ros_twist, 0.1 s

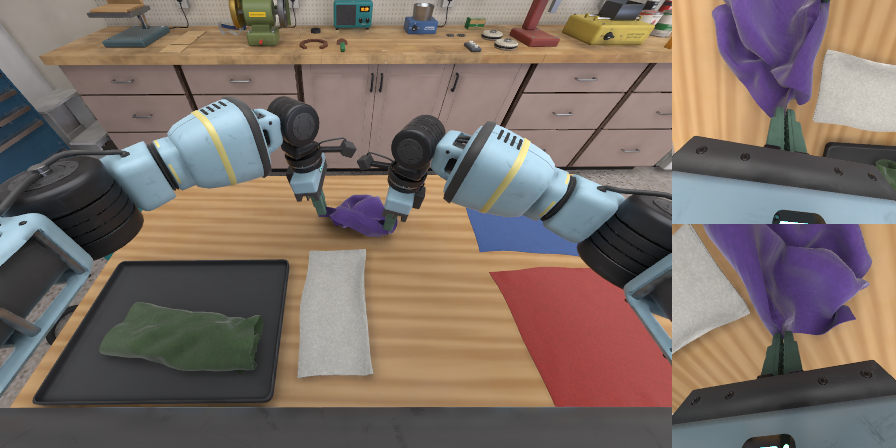R 557 -121 918, 2 8 -100, 96 -29 0, 3. L 587 32 938, -2 -20 -98, -99 12 0, 3. Base. Head 0 49. Camera 168 0 1358, 66 0 -75, 0 -100 0

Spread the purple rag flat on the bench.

right_twist: {linear: {x: 0.036, y: -0.071, z: 0.102}, angular: {x: 0.04, y: -0.09, z: 0.26}}
right_gripper: {position: 0.005}
left_twist: {linear: {x: 0.012, y: -0.026, z: 0.084}, angular: {x: 0.05, y: -0.09, z: 0.12}}
left_gripper: {position: 0.006}
cmd_vel: {linear: {x: 0.000, y: 0.000}, angular: {z: 0.00}}
head: {pan: 0.00, tilt: 0.00}
